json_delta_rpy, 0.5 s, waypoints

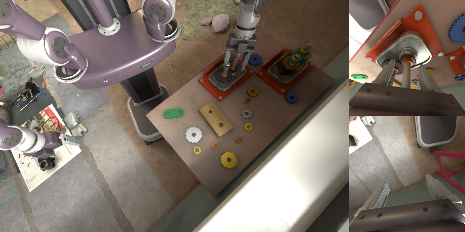R 284 -362 861, 0 0 -100, 0 100 0, 94. L 272 402 885, 32 -21 -92, 56 83 0, 60. Base. Camera 567 42 1453, -34 7 -94, 42 91 -8

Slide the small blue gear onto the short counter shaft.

{"right": {"position": {"x": 0.1, "y": 0.0, "z": 0.0}}, "left": {"position": {"x": 0.1, "y": 0.9, "z": 30.3}, "rotation": {"roll": 0.2, "pitch": 0.7, "yaw": 2.5}}, "base": {"forward": 0.0, "left": -0.1, "turn_left": 0.0}}
